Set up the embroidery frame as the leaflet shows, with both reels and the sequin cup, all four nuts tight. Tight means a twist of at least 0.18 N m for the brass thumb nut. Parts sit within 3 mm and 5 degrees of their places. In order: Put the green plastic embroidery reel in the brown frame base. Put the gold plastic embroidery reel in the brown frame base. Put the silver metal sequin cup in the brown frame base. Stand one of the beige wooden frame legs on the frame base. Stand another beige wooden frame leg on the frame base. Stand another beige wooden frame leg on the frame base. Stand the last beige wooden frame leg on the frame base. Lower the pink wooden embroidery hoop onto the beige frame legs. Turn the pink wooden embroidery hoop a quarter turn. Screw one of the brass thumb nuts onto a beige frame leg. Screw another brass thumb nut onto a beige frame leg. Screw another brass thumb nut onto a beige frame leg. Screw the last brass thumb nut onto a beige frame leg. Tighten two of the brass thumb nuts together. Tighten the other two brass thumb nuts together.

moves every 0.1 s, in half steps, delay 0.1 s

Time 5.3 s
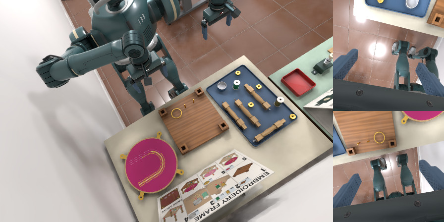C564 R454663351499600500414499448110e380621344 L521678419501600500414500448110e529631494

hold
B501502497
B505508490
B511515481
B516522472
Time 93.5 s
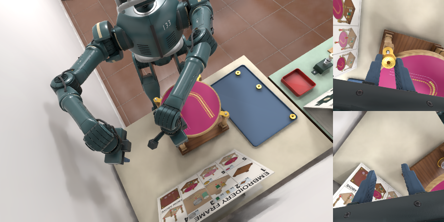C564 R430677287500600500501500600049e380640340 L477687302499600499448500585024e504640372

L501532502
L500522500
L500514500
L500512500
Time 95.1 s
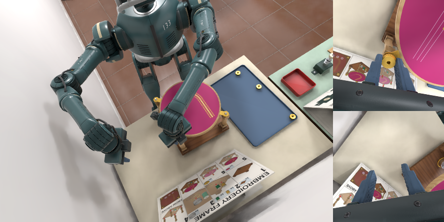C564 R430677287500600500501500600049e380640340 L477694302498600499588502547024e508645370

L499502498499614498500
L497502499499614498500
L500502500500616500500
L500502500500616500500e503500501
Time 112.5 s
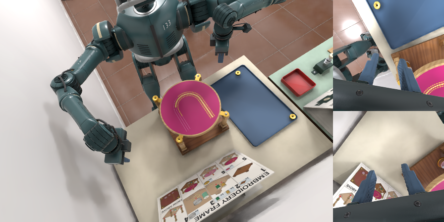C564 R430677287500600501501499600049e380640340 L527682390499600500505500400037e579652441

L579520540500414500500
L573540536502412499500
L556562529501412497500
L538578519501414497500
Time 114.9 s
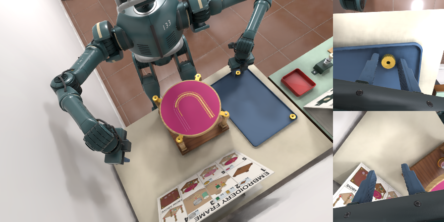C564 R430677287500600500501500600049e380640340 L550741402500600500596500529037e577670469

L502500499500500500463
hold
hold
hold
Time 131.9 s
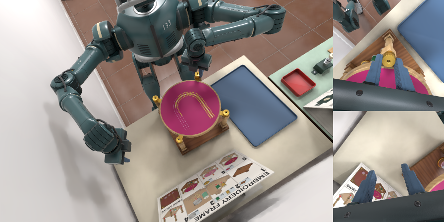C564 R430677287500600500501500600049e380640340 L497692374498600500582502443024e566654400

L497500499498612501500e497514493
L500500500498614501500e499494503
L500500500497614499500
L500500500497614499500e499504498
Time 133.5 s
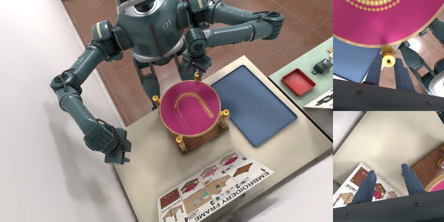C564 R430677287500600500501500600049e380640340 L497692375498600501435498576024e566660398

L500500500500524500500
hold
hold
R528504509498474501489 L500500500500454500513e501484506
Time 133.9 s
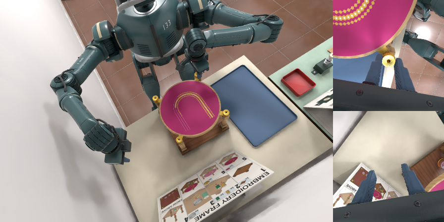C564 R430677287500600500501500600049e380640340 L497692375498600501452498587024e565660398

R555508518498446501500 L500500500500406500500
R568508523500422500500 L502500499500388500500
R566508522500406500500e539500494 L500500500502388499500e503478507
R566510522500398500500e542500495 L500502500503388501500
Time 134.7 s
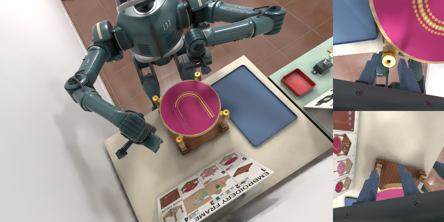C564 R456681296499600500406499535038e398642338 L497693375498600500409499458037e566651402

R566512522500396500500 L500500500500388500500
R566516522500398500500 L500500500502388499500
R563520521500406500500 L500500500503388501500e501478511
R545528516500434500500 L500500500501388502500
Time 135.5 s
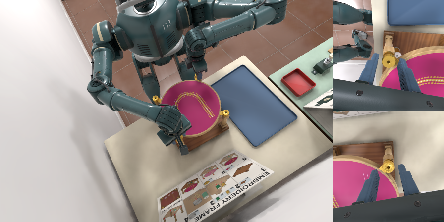C564 R476689303499600500421499439038e412647339 L497693374498600501553502415037e566642405

L500500500500386500500e497476512
R497500499500500500500 L502500499502386499500
L500500500502388499500
L500500500500388500500
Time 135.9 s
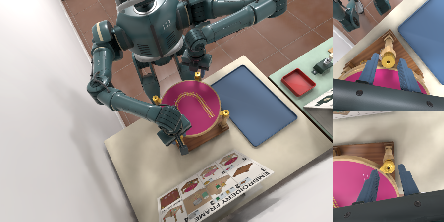C564 R476689303499600500421500438038e411647339 L497693374498600500599502484037e565637408

L501500502500388500500e492472515
L501500502502388499500
L500500500502388499500
L500500500502388499500
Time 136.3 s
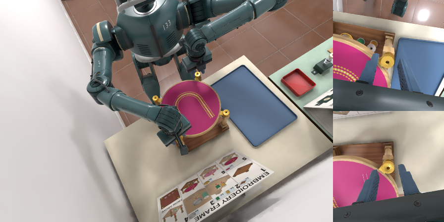C564 R476689303499600500421500439038e411647339 L497693375498600500578501563037e564632410

L500500500502388499500
L500500500501386497500e486466513
L500500500500396500500
L500498500500434500500
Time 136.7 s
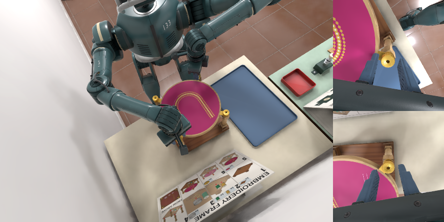C564 R476689303499600500421500439038e411647339 L497693375498600500505500600037e561626413

hold
hold
L500500500500500500500
hold
R500502500
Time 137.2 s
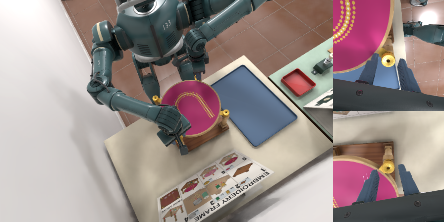C564 R476689303499600500421500439038e411647339 L497692375498600500485500599037e561625413

R500518500
R500536500
R500534500
R500520500500500500481 L500500500500500500482
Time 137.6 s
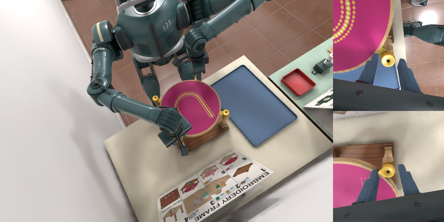C564 R476694303499600500421500439038e410650338 L497692374498600500486500599037e561625413

hold
hold
hold
hold
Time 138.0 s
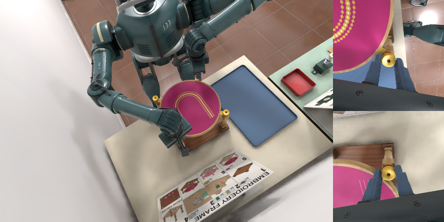C564 R476695303499600500421500439025e410650338 L497692375498600500485500599025e561625413

hold
R500500500500508500500 L500500500500508500500
R500500500500548500500 L500500500500550500500
R500500500500592500500 L500500500500594500500
R500500500500612500500 L500500500498614501500e510526489
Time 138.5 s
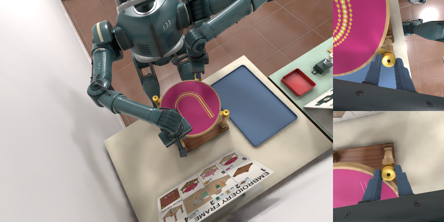C564 R476695303499600500408499460025e410650338 L497692375498600500511500599025e562628412

R500500500500616500500 L500500500498618501500
R500500500500616500500e500486504 L498500501498618501500
R500500500500618500500 L497500499500620500500
R500500500498616501500 L499500498500620500500e507524488
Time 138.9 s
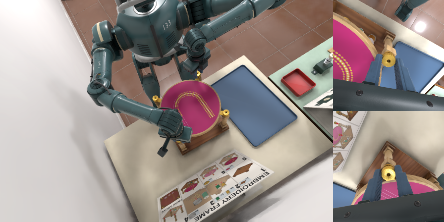C564 R476695303499600500410499544025e410648338 L497692375499600500584501555025e564634409

R500500500497616499500 L500500500499618503500
R501500502499616498500 L500500500499618503500
R500500500499616498500 L498500501498620501500e505522491
R500500500500616500500 L500500500498620501500
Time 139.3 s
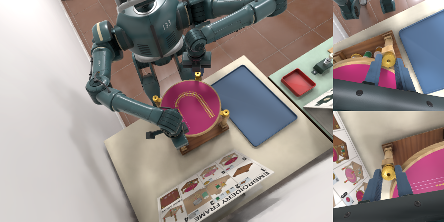C564 R476695303499600500476500597025e410646339 L497693375498600500595502469025e565639407

R500500500500618500500 L500500500498620501500
R502500499498618501500 L500500500500618500500e504522489
R500500500497618499500 L499500498500618500500
R500500500497616499500 L499500498500618500500
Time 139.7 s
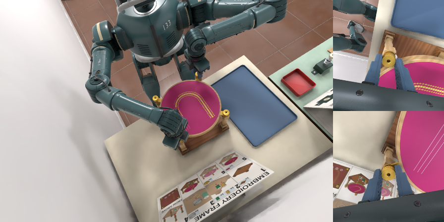C564 R476695303499600500559500580025e410644339 L497693375498600500536500407025e566645404

R500500500500616500500 L500500500498620501500e501520493
R500500500500616500500 L500500500498620501500
R500500500500616500500 L500500500498618501500
R500500500500616500500 L499500498498618501500e501520493
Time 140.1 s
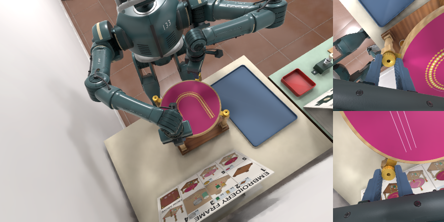C564 R476696303499600500600501507025e410643340 L497693375498600500450499414025e567650402

R500500500500616500500e503484507 L499500498498620501500
R500500500500616500500 L499500498497620499500
R500500500500618500500 L497500499497620499500
R500500500500618500500 L498500501498618501500
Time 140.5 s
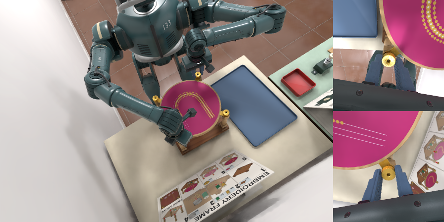C564 R476696303499600500569501428025e411640341 L497693375499600500401499485025e566654400

R500500500500616500500 L500500500498618501500e500518496
R500500500500616500500 L500500500498618501500
R500500500499608498500 L500500500500612500500
R500500500498568501500 L500500500500570500500
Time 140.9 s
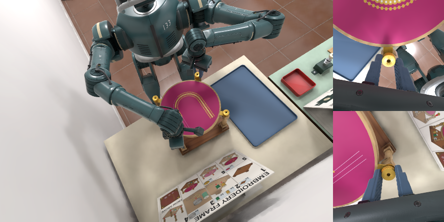C564 R476696303499600500490500401025e412637342 L497693375498600500425499567025e566659399

R500500500500526500500 L499500498500526500500
hold
hold
R500500500500452500512 L500500500500454500512
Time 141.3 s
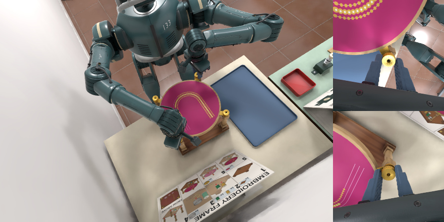C564 R476696303499600500469500405025e412637342 L497693375498600501441498581025e566660398

R500500500500404500500 L500500500500408500500e503476510
R500500500500388500500 L501500502502390499500
R500500500500388500500 L500500500502390499500
R500502500500388500500 L500500500500390500500
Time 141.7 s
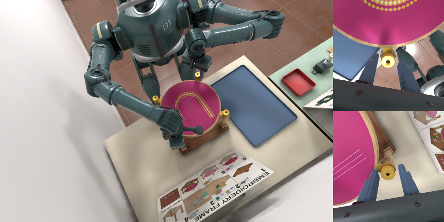C564 R476696303499600500535500406037e411640341 L497693375498600500404498529037e566655400

R500502500500386500500 L500500500500390500500e503478510
R500500500498386501500 L501500502503388501500
R499500498498386501500 L500500500501388502500
R500500500501386502500e499504498 L500500500500390500500e499478512
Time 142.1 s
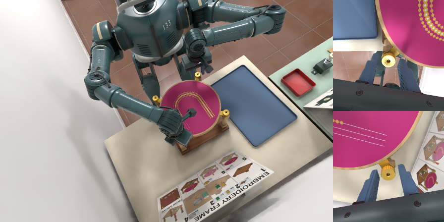C564 R476696303499600500593500464037e410642340 L497693375498600500414499449037e567651402

R500500500501386502500 L500500500502390499500
R500500500500386500500 L500500500502388499500
R500502500500386500500 L500500500500390500500
R500500500500386500500 L500500500500390500500e499476512
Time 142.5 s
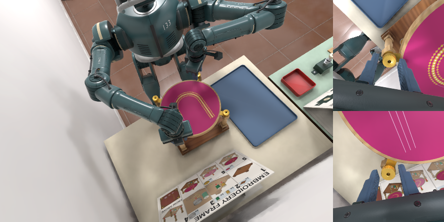C564 R476696303499600500588501547037e410644339 L497693375498600500480500402037e566647403

R500498500500388500500 L501500502500390500500
R500500500501386502500 L500500500500390500500
R499502498501386502500 L500500500503390501500
R500500500500386500500 L502500499503390501500e497476512
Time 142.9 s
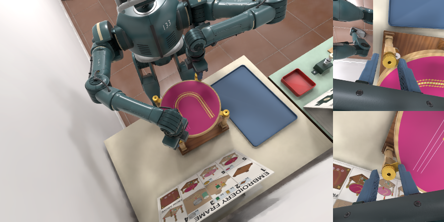C564 R476696303499600500523500597037e410646339 L497693375498600500558501418037e566643405

R500500500500386500500 L502500499500388500500
R501500502500388500500 L500498500499390498500
R500500500501388502500 L500500500502390499500
R500500500501386502500 L500500500502388499500e494474510
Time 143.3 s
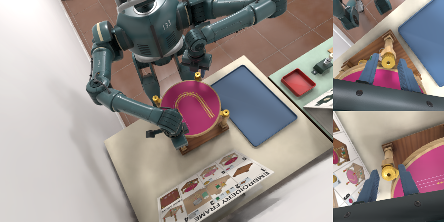C564 R476696303499600500442500582037e410648338 L497693374498600500599502488037e565638408

R500500500500386500500 L501500502500390500500
R500500500500386500500 L501500502500390500500
R500500500501388502500 L500500500502390499500
R500500500501388502500 L500500500502390499500e489472510
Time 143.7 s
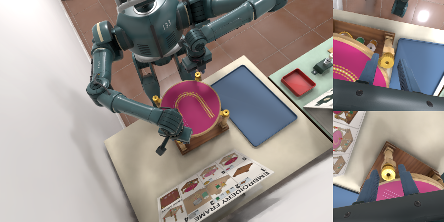C564 R476696303499600500400499510037e410650338 L497693375498600500576502565037e564633410

R500500500500386500500 L500500500500390500500
R498500501500386500500 L500500500500390500500
R500502500501394502482 L500500500502396499482e487472511
R499500498501434502500 L500500500502434499500
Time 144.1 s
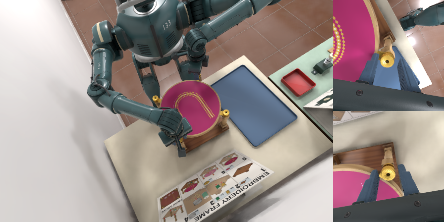C564 R476696303499600500426499432037e410651337 L497693375498600500504500600036e562627413

R500500500500476500500
R500500500500496500500
R500500500500508500500 L500500500500508500500
R500500500500548500494 L500500500500546500500
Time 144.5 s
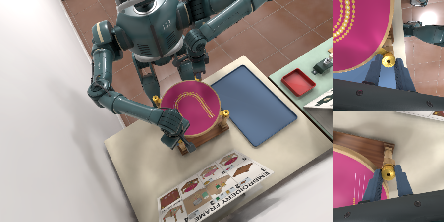C564 R476696303499600500441499419025e410651337 L497693375498600500485499599025e561626413

R500500500500590500500e497492504 L500500500498588501500
R500500500499610498500 L500500500498608501500
R500500500499612498500 L500500500498612501500
R500500500500614500500 L499500498498612501500e506522490
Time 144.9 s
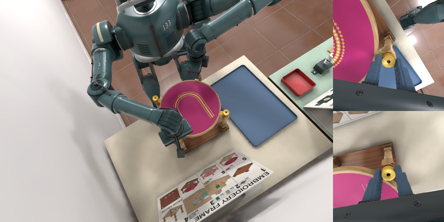C564 R476696303499600500404499472025e410649338 L497693375498600500547501588025e564632410

R500500500500614500500 L499500498500612500500
R500500500499614498500 L497500499498612501500
R500500500499614498500 L498500501499612503500
R500500500499614498500e500488504 L500500500499610503500e507522492
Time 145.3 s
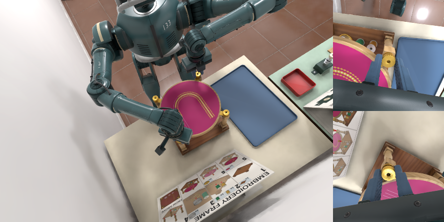C564 R476696303499600500416499554025e410649338 L497693374499600500597501524025e565637408

R502500499500614500500 L500500500498612501500
R500500500500612500500 L498500501498612501500
R500500500498614501500 L500500500501612502500e505520493
R500500500497614499500 L500500500501610502500
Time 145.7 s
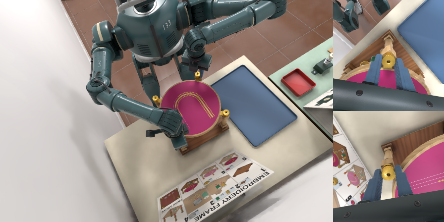C564 R476696303499600500485499599025e410646339 L497693375499600500583501444025e566641406

R500500500497614499500 L500500500498612501500
R500500500500614500500 L498500501498612501500
R500500500500614500500 L500500500500612500500e500518491
R500500500500614500500 L499500498500612500500
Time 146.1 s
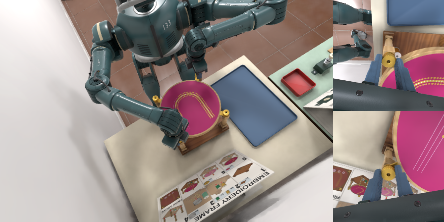C564 R476696303499600500565500576025e410645339 L497693375498600500514500401025e566646404

R500500500500614500500 L499500498498612501500
R500500500500614500500e503484505 L499500498498612501500
R500500500500614500500 L500500500498612501500
R500500500498614501500 L500500500498612501500e499516494
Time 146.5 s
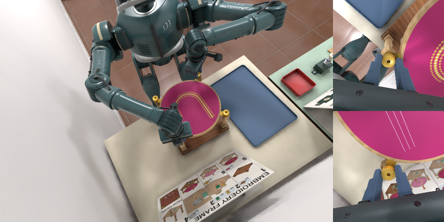C564 R476696303499600500600501502025e410642340 L497693375498600501436499423025e566651402

R500500500498614501500 L497500499498612501500
R500500500499614498500 L497500499498612501500
R500500500499614498500 L499500498498612501500e499518494
R500500500499614498500 L500500500498610501500
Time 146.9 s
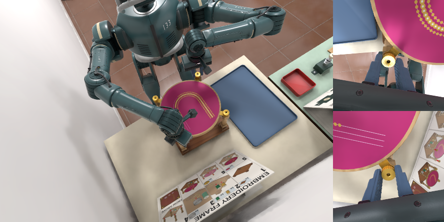C564 R476696303499600500567501426025e411640341 L497693375499600501400499497025e566655400

R500500500500614500500 L500500500498610501500
R502500499500612500500 L500500500498612501500
R502500499500606500500 L500500500498604501500e497516495
R500500500499568498500 L500500500498566501500
